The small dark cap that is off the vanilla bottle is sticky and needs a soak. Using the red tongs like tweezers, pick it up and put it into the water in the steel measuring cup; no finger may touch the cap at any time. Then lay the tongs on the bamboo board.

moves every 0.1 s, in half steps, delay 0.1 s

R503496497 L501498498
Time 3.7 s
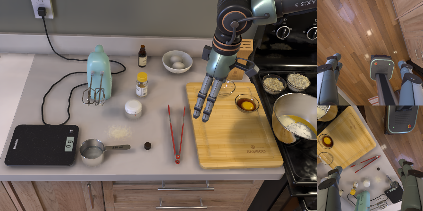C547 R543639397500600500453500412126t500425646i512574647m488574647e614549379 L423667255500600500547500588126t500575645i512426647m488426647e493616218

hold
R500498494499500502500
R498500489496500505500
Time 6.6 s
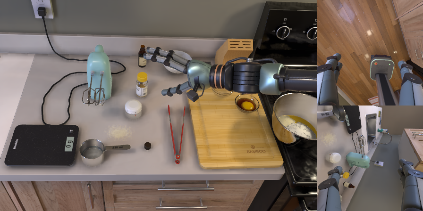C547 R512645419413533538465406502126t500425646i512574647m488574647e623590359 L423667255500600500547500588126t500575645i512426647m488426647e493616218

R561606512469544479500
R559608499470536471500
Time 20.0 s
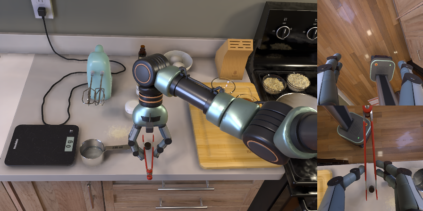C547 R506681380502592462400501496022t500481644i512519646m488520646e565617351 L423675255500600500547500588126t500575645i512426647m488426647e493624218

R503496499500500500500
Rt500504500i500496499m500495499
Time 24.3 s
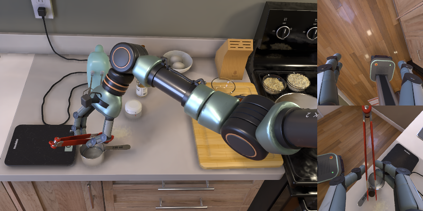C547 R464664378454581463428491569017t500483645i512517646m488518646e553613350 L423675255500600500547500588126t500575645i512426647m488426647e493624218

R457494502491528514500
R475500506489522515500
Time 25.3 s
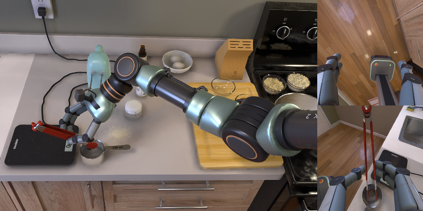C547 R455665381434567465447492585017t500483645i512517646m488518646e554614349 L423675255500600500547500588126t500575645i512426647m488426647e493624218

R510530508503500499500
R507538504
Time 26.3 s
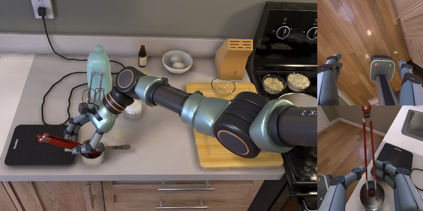C547 R456676382434567466447491585017t500483645i512517645m488518646e549611350 L423675255500600500547500588126t500575645i512426647m488426647e493624218

hold
Rt500505499i500496499m500496499
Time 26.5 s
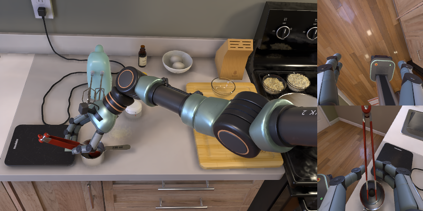C547 R456677382435568466447491585017t500483645i512517645m488518646e549611350 L423675255500600500547500588126t500575645i512426647m488426647e493624218

Rt500501500i500499500m500499500
Rt500499500i500502500m500502500
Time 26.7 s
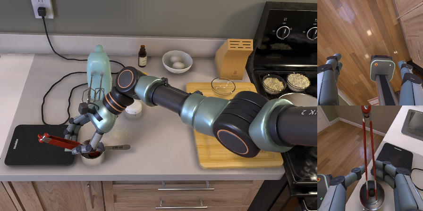C547 R456677382434568466447491585018t500482645i512517646m488518646e549611350 L423675255500600500547500588126t500575645i512426647m488426647e493624218

R503496497i500501500m500501500
hold
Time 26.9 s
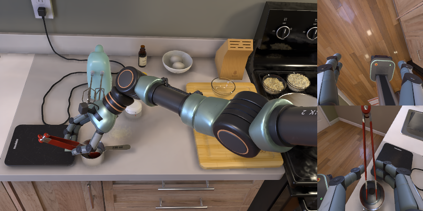C547 R456677382434568466447491585023t500480646i512519646m488520647e549611350 L423675255500600500547500588126t500575645i512426647m488426647e493624218

hold
Rm500498499
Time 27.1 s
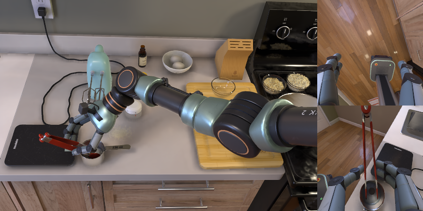C547 R456677382434568466447491585024t500479646i512520646m488521647e549611350 L423675255500600500547500588126t500575645i512426647m488426647e493624218

Rt500503499i500498499
Rt500503498m500497499
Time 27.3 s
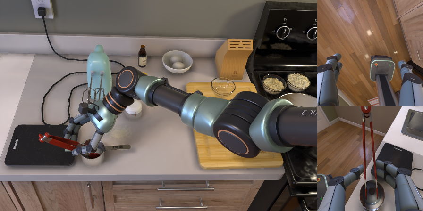C547 R456677382434568466447491585024t500479646i512520646m488521647e549611350 L423675255500600500547500588126t500575645i512426647m488426647e493624218

R503496497t500504498
Ri500497499
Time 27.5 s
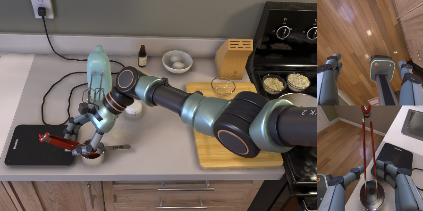C547 R456677382434568466447491585024t500479645i512519646m488521647e549611350 L423675255500600500547500588126t500575645i512426647m488426647e493624218

Rt500505498m500496498
hold
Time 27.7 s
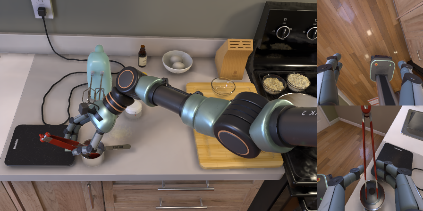C547 R456677382434568466447491585024t500480645i512519646m488521647e550611350 L423675255500600500547500588126t500575645i512426647m488426647e493624218

R503496499
R503486499t500503499i500499500m500498500
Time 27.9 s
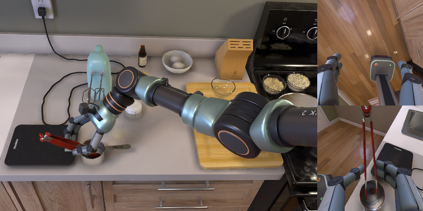C547 R456677382435568466447491585023t500480645i512519646m488520646e550611350 L423675255500600500547500588126t500575645i512426647m488426647e493624218

R501468496t500505499i500497500m500496500
R500454494t500507498i500495499m500494499
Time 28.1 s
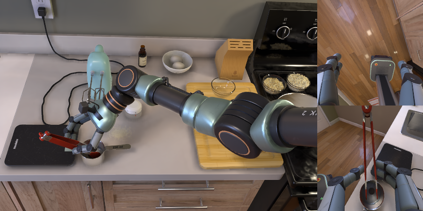C547 R456675382435568466447491585023t500480645i512520646m488521646e550611350 L423675255500600500547500588126t500575645i512426647m488426647e493624218

R499448496i500495499
R499446496
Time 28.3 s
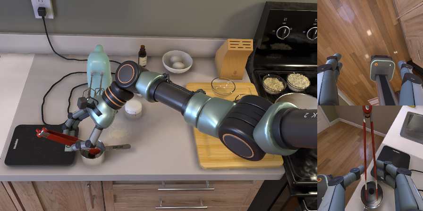C547 R456670382435568466447491585021t500481645i512519646m488520646e552613349 L423675255500600500547500588126t500575645i512426647m488426647e493624218

R499448496i500495499
R501462496
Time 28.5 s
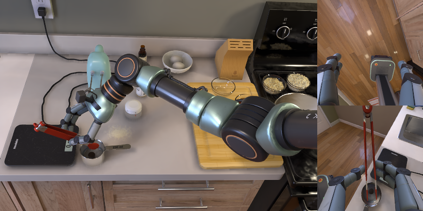C547 R455665381435568466447491585019t500482645i512518646m488519646e554613350 L423675255500600500547500588126t500575645i512426647m488426647e493624218

R501480498
hold
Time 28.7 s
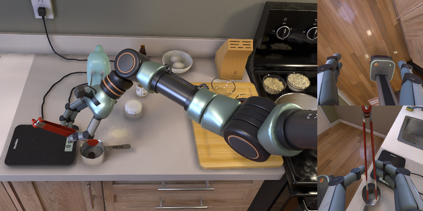C547 R455662381435568466447491585019t500482645i512517646m488518646e555614350 L423675255500600500547500588126t500575645i512426647m488426647e493624218

hold
hold
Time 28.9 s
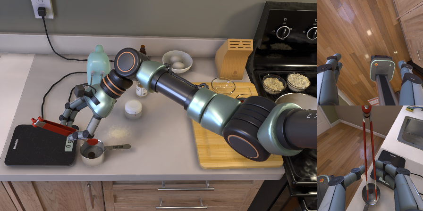C547 R455661381435568466447491585019t500482645i512517646m488518646e555614350 L423675255500600500547500588126t500575645i512426647m488426647e493624218

hold
R525498506504494495500t500507498m500495498
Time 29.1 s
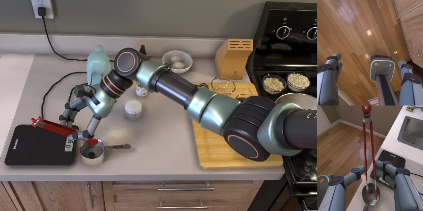C547 R455661381435568466447491585019t500482645i512517646m488518646e555614350 L423675255500600500547500588126t500575645i512426647m488426647e493624218

R552502515510488489500i500495498m500494498
R574504525516482484500t500508497i500494498
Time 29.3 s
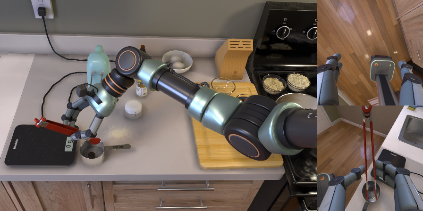C547 R459662383437570466445491583018t500483644i512517646m488518646e555614350 L423675255500600500547500588126t500575645i512426647m488426647e493624218

R585506531519478481500t500507498m500494499
R590506533520476479500
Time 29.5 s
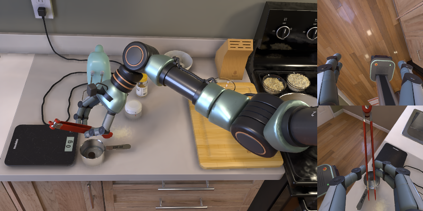C547 R467663386444576466439490578015t500484644i512516645m488517646e559614352 L423675255500600500547500588126t500575645i512426647m488426647e493624218

R593508531522476478500i500495499
R589508530520476479500t500506498i500494498m500495498
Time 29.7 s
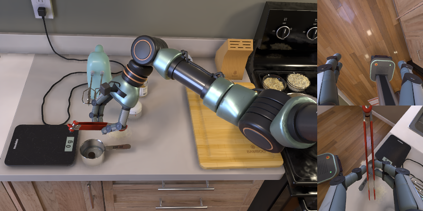C547 R477664390454582468431489571014t500485644i512515645m488516646e563613355 L423675255500600500547500588126t500575645i512426647m488426647e493624218

R587506529520476479500m500494498
R587506529520476479500t500507498
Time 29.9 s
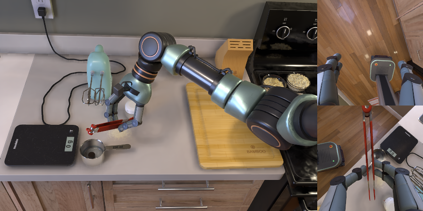C547 R487665393463588471424489564013t500485644i512515645m488515646e567613357 L423675255500600500547500588126t500575645i512426647m488426647e493624218

R589508530522476480500m500495499
R591512531521476482500i500495499
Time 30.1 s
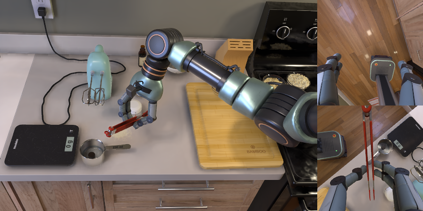C547 R496666397472593474418491556011t500486644i512514645m488514645e571613358 L423675255500600500547500588126t500575645i512426647m488426647e493624218

R592514529520478484500
R595516530520478486500
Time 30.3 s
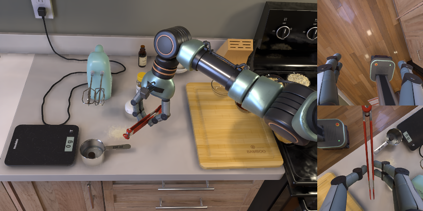C547 R506668400480596480413492548011t500487644i512514645m488514646e576612359 L423675255500600500547500588126t500575645i512426647m488426647e493624218

R595518530518476489500t500506498i500494498m500495498
R592520529516476491500
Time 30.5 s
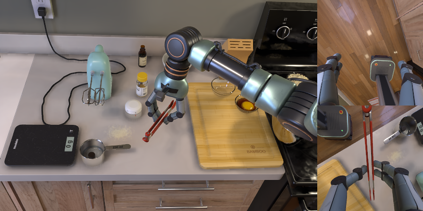C547 R517670404487598485409493540010t500487644i512514645m488514646e583612360 L423675255500600500547500588126t500575645i512426647m488426647e493624218

R592520529518478491500
R589520530518478491500
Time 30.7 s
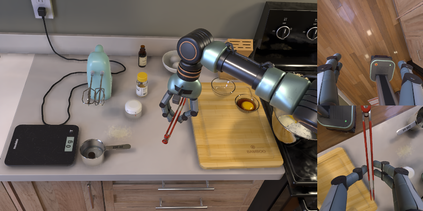C547 R527673408491599490405494531010t500487644i512513645m488514646e591610361 L423675255500600500547500588126t500575645i512426647m488426647e493624218

R592522529518478491500
R592522529518478491500
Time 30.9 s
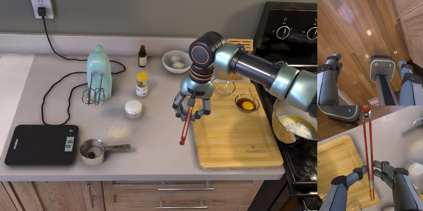C547 R536676411495600496403496523009t500487644i512513645m488514645e598608362 L423675255500600500547500588126t500575645i512426647m488426647e493624218

R592524529517478493500
R582534526515480492500
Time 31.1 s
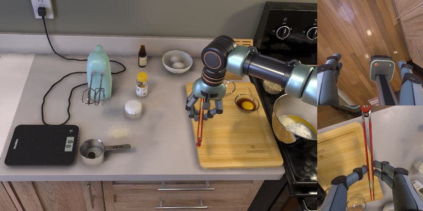C547 R546678415498600503401497514009t500487644i512513645m488514645e606605363 L423675255500600500547500588126t500575645i512426647m488426647e493624218

R571546520513484494500
R547552512510488495500
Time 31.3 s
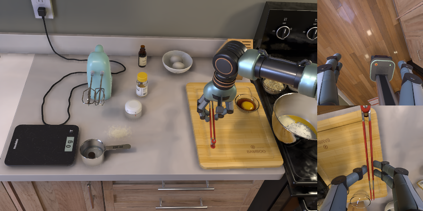C547 R555683418500600508400499507009t500487644i512513645m488514645e611601363 L423675255500600500547500588126t500575645i512426647m488426647e493624218

R521548505
R506538500
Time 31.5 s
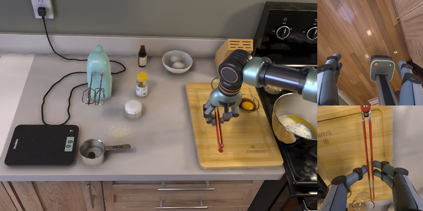C547 R559689419501599511400500503009t500487644i512513645m488514645e613602361 L423675255500600500547500588126t500575645i512426647m488426647e493624218

R503526499
R501512498
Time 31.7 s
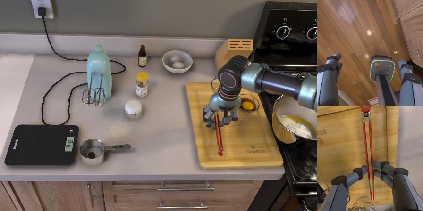C547 R559693420501599511400501503009t500487644i512513645m488514645e611606360 L423675255500600500547500588126t500575645i512426647m488426647e493624218

R501500496502500501500
R501496496
